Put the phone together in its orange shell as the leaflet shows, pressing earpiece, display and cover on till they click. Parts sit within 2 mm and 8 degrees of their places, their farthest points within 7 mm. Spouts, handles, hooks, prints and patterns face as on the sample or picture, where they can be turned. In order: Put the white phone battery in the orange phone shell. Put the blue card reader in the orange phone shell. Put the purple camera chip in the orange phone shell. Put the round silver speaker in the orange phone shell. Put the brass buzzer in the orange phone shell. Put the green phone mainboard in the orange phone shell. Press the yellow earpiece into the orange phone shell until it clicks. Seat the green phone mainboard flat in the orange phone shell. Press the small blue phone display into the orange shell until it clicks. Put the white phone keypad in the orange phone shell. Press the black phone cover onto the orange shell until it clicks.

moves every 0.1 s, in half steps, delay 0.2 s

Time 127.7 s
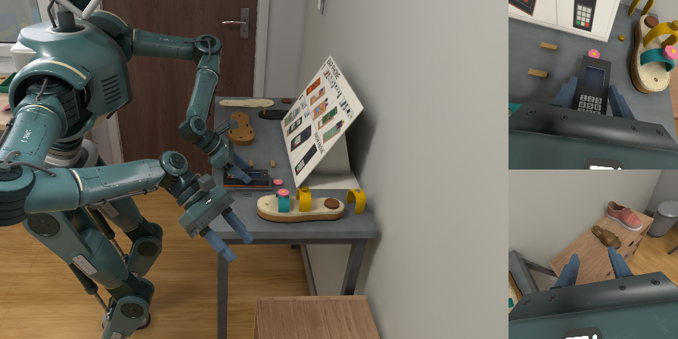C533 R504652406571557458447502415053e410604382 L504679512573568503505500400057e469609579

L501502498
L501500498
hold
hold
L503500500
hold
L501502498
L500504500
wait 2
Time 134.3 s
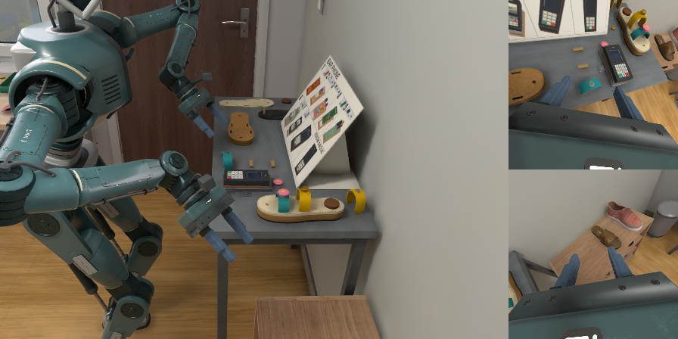C533 R504652406571557458447502415053e410604382 L480658542567569472462500408080e446591627

hold
hold
hold
hold
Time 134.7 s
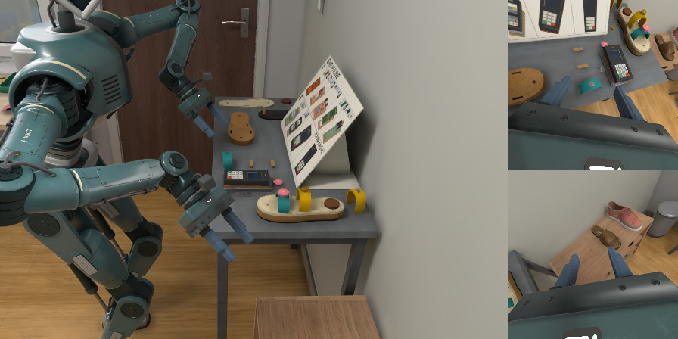C533 R504652406571557458447502415053e410604382 L480658542567569472462500408080e446591627

done
